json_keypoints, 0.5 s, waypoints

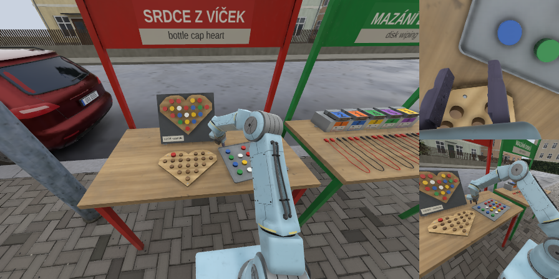R 705 25 76, 24 -25 -94, -71 -71 1, 41. Base. Camera 26 176 659, 78 -8 -62, -10 -100 0
{"arm": {"points": [676.5, 55.2, 188.7, 726.6, 46.8, 75.7, 683.1, 3.5, 76.3]}, "base": [0.0, 0.0, 0.000]}

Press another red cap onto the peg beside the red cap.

{"arm": {"points": [687.9, -110.0, 168.6, 738.0, -118.5, 55.6, 694.4, -161.7, 56.3]}}
